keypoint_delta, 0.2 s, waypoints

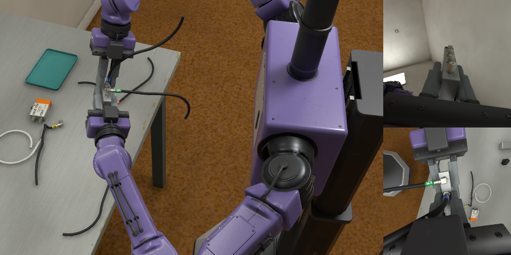R -169 897 862, -18 92 -34, -94 -26 -20, 16. L -179 940 856, -20 0 98, -95 -26 -20, 24. Camera 2049, 3 78 63, 100 -4 0

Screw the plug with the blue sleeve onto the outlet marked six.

R471491479527511555560517508 L500499500523508505478495496
